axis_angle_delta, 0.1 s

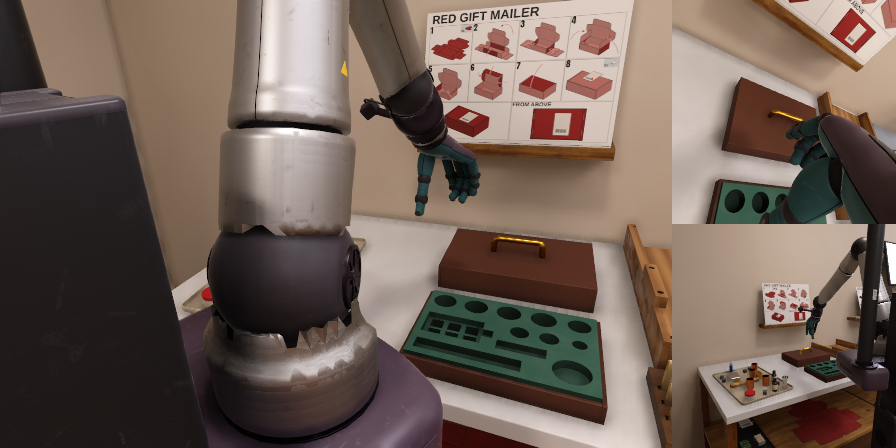R 525 178 242, 0 0 -100, 100 0 0, 85, tips 15 -12 123, 18 105 124, 4 71 117, -13 76 120, -27 88 108. Base. Camera -107 -254 521, 61 69 -39, 73 -68 -7

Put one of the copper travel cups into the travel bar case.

position: 0.0 0.0 0.0; rotation: 0.61 -0.76 0.23 0.1; gripper: 7.1; index: -0.3 0.0 0.0; middle: 0.2 -2.8 -3.8; ring: 0.3 -3.7 -4.9; little: 0.6 -5.0 -3.9
